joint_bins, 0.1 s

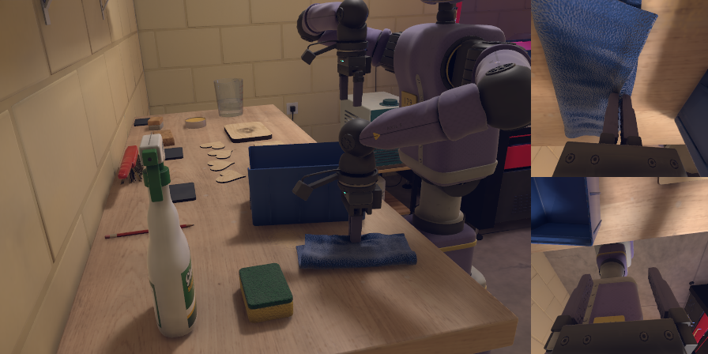R joints 115 36 -80 134 -63 94 -79, 219 -61 212, 0 0 -100, 0 -100 0, 68. L joints 99 62 -116 115 82 -69 45, 319 212 26, 0 1 -100, -17 -99 -1, 3. Torso joints 387. Camera 598 838 408, -18 -91 -37, -98 21 -5

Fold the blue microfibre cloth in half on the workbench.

128 128 128 128 128 128 128 255 131 130 130 129 131 124 127 18 128
